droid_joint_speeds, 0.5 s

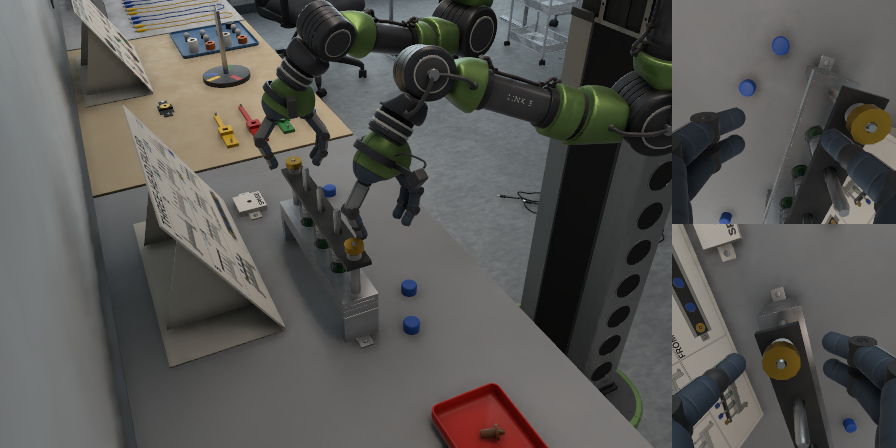R joints -15 1 109 -18 -74 -154, 517 -135 984, 0 -1 -100, -98 19 0, 59, tips 0 -39 145, 12 37 147, -12 38 146. L joints -21 -5 116 -19 -75 -151, 466 111 984, 0 0 -100, 99 15 0, 59, tips 0 38 145, 12 -38 147, -12 -38 146. Torso joints 759. Base. Camera 817 795 1549, -30 -75 -59, -91 40 -5

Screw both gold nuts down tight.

[0.00, 0.00, 0.00, 0.00, 0.00, 0.00, 0.53, 0.000, 0.000, 0.000, 0.000, 0.000, 0.000, 0.000, 0.000, 0.000, 0.26, 0.17, -0.19, 0.16, 0.10, -0.24, 0.53, 0.000, 0.000, 0.000, 0.000, 0.000, 0.000, 0.000, 0.000, 0.000, 0.000, 0.000, 0.001, 0.001]
